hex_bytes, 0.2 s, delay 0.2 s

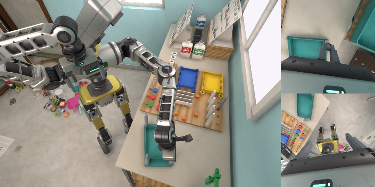R -216 430 403, 0 100 0, -85 0 -52, 110. L 123 750 228, 29 96 -4, -14 0 -99, 12. Base. Camera 929, -3 78 62, 100 4 0

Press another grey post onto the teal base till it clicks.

8008008008008008000007DB7FF877800800800FEF800800800
